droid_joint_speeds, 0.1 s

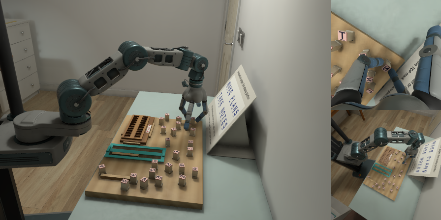R joints 9 -25 51 57 0 73 42, 711 121 58, 0 0 -100, 90 -44 0, 24, tips 0 -21 158, 124 0 138, 0 22 157, -124 0 138. Torso joints 541. Base. Camera 427 -978 635, 13 89 -43, 99 -12 3

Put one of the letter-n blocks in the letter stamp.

[0.01, -0.01, 0.00, 0.02, 0.00, -0.02, 0.00, 0.92, 0.000, 0.000, 0.000, 0.000, 0.000, 0.000, 0.000, 0.000, 0.000, 0.000, 0.000, 0.000, 0.000, 0.000, 0.000, 0.00]
